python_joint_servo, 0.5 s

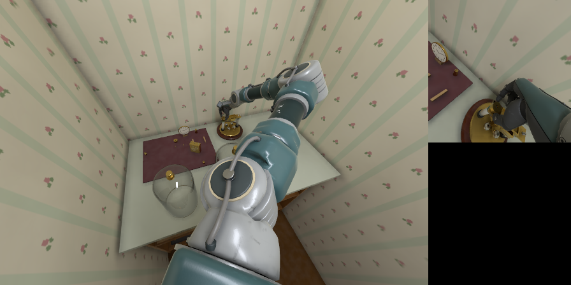R joints 68 111 -109 74 112 -17 0, 226 -761 140, 2 -1 -100, 71 -70 2, 14, tips 11 27 125, 19 67 125, 7 45 69, -10 42 61, -21 40 56. Torso joints 819. Base. Head -73 49. Camera 73 -82 698, 20 -63 -75, -95 -30 0
arm.servo_j([1.192, 1.939, -1.901, 1.300, 1.947, -0.293, -0.009])
arm.gripper.move(0.014)
arm.move_thumb(0.011, 0.027, 0.125)
arm.move_index(0.019, 0.067, 0.125)
arm.move_middle(0.007, 0.045, 0.069)
arm.move_ring(-0.010, 0.042, 0.061)
arm.move_little(-0.021, 0.040, 0.056)
torso.move(0.819)
base.move(0.000, 0.000, 0.000)
head.move(-1.266, 0.850)

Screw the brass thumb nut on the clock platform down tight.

arm.servo_j([1.197, 1.937, -1.905, 1.295, 1.951, -0.294, -0.014])
arm.gripper.move(0.000)
arm.move_thumb(0.013, 0.049, 0.122)
arm.move_index(0.022, 0.045, 0.120)
arm.move_little(-0.021, 0.041, 0.055)
base.move(0.000, 0.000, 0.001)
